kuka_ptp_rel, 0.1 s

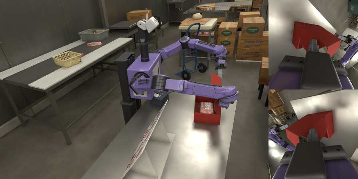R joints 127 41 37 69 18 -89 33, 591 -232 207, -3 71 -70, -15 -70 -70, 0. L joints 113 42 67 83 -14 -71 57, 580 95 208, 3 -70 -71, 20 -69 69, 0. Torso joints 675. Base. Camera 494 -1271 883, -35 80 -49, 93 34 -12

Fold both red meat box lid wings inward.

R: PTP_REL {A1 0.49, A2 0.02, A3 -0.13, A4 1.26, A5 -0.42, A6 1.16, A7 -0.07}
L: PTP_REL {A1 0.17, A2 -0.44, A3 -0.14, A4 0.40, A5 -0.21, A6 0.77, A7 0.23}
